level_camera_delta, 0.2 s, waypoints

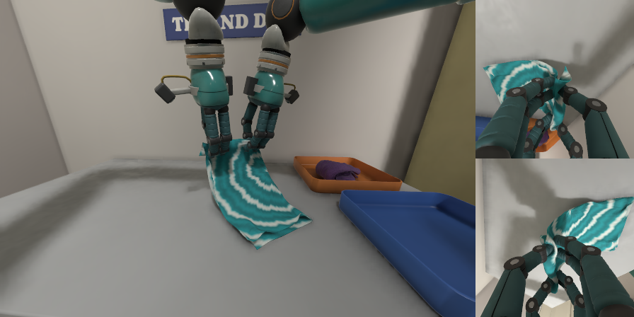R 30 74 361, -22 96 16, 43 25 -87, 0, tips 0 -10 147, 12 6 148, -12 7 148. L -47 76 324, 2 96 28, -44 -24 87, 0, tips 0 11 146, 12 -7 147, -12 -6 147. Base. Head 6 17. Camera 207, 0 29 96, 100 0 0

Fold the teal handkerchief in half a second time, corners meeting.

R486525530506500502500t500521490i500483492m500484492 L485525529505500502499t500482491i500513493m500513494 B500500500
